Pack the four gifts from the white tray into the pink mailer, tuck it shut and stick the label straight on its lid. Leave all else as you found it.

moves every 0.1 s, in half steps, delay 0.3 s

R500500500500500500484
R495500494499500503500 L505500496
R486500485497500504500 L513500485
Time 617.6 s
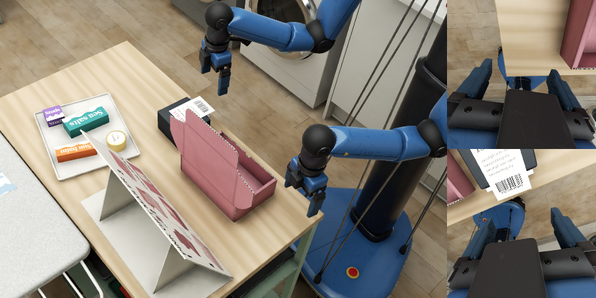C549 R510767543500600500452500588094e584734561 L568782451500600500452500588094e645736469

R474502473496500506500 L526500472
R460504459494500512500 L539500457
R446504444493500517500 L550502443
R437504433489500519500 L558502432
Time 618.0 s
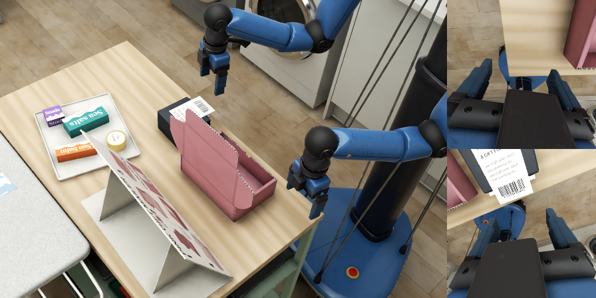C549 R507768540497600498452500588078e582733560 L571782448500600500452500588094e647736469

R438504435489500519500 L559502434
R444504443491500518500 L552502442
R458502458493502514500 L539500457
R470500470494500510500 L528500471
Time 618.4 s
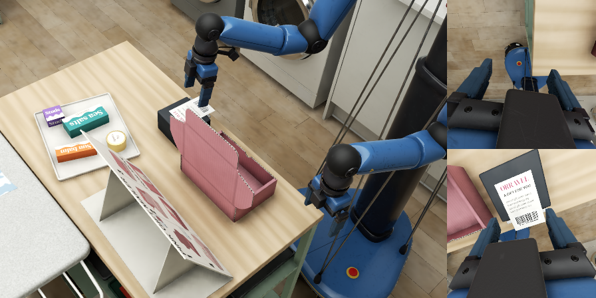C549 R494769526484598492452500588078e577731556 L583782434500600501452499588094e654737469

R483500484496500506500 L516500483
hold
hold
hold
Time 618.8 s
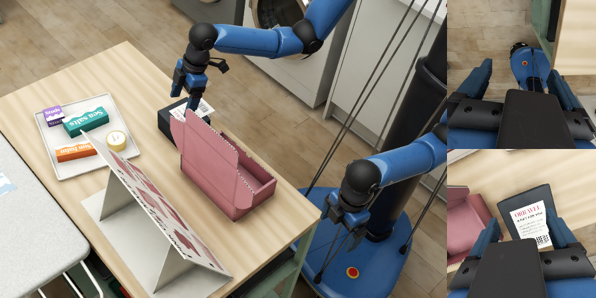C549 R487769519477597488453500588078e574729554 L590782427500600500452500588094e656737470

hold
B500496503
B499488507
B498481512
L498496505498500501500 B498474516
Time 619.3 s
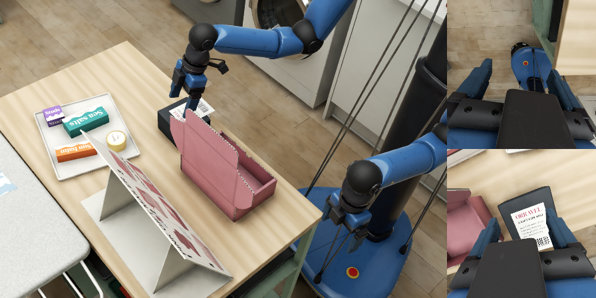C549 R487769519476596488453500588078e573729554 L590782427500600500452500588094e656737470

B498467520
B497461524
B497457528
B497453531
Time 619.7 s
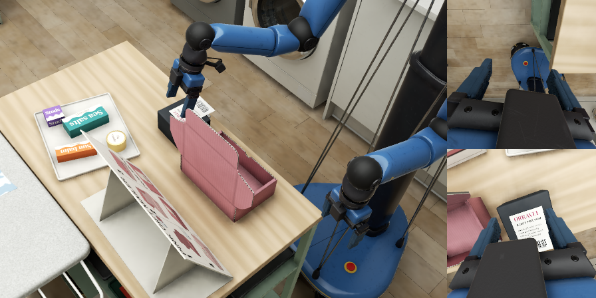C549 R484769521477596487449499586078e568729561 L591782433499600500449500586094e654737481

R500500500 B497450532
B496447534
B496446535
B497445534
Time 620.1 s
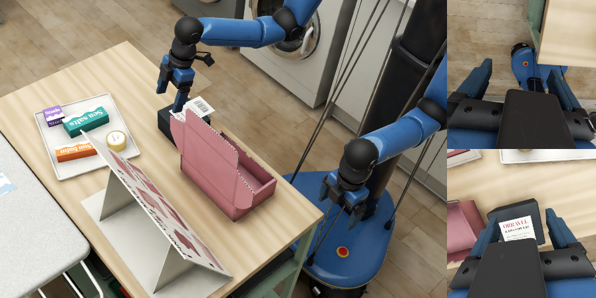C549 R476769524478596485442499581078e556729571 L591782446499600500441500581094e650737500

B497446533
B497449533
L499502498 B497452531
B497456528
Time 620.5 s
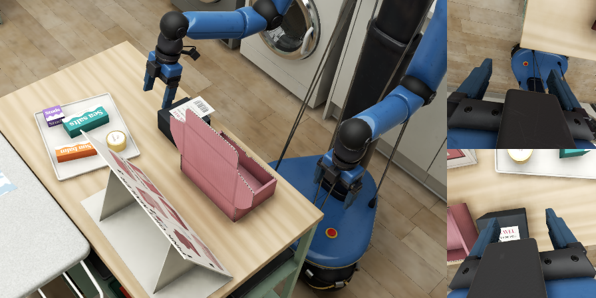C549 R467769527480596483433500574078e541729583 L589782462499600499433500574094e642737522

B497460525
B497466522
B497472518
B498480513
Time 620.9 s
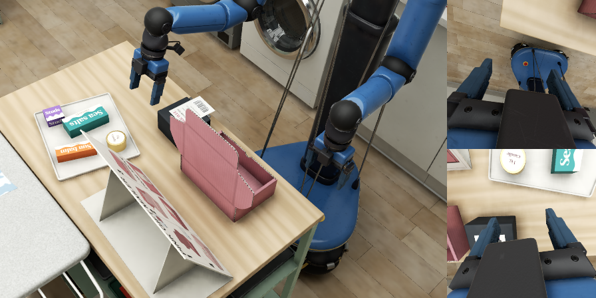C549 R459769529482596481427500568078e528729591 L586782475500600499426500567094e634737539

B499487508
B500494504
hold
hold
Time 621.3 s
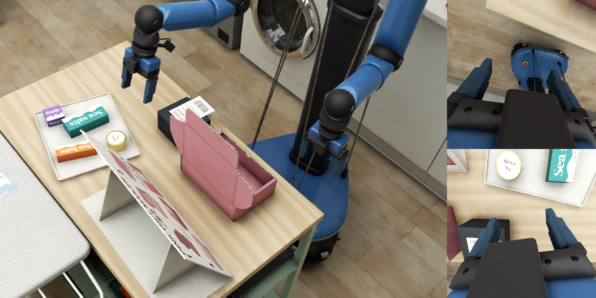C549 R454769530483596480423500564078e522729594 L584782483500600499423500564094e630737547

hold
hold
hold
hold
